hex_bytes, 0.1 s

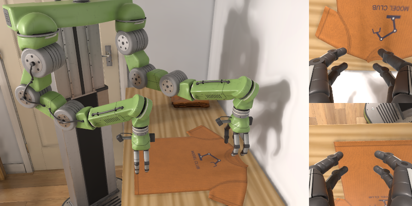R -53 687 800, 0 100 0, -9 0 100, 64, tips 18 -43 147, 18 37 147, -18 37 147, -18 -37 147. L 317 632 828, 0 100 0, -9 0 100, 64, tips 18 43 147, 18 -37 147, -18 -37 147, -18 37 147. Base. Camera 1554, 0 46 89, 100 0 0

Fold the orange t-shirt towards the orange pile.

7FE8018348008008009348008008008007F07FA8007F07FA8008107FA7DF8028608008008009418008008008008117FA8008117FA8007EF7FA800800800
